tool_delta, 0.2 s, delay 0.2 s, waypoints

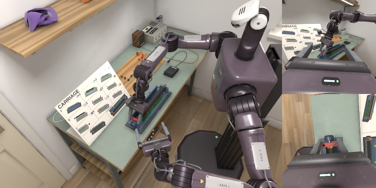R -88 932 643, -23 91 -34, -83 0 56, 51. L -1 764 475, -24 10 97, 97 -1 25, 110. Base. Camera 1032, -4 75 67, 100 5 0

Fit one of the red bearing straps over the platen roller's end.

R496500510500500500490 L500500500500500500500 B500500500
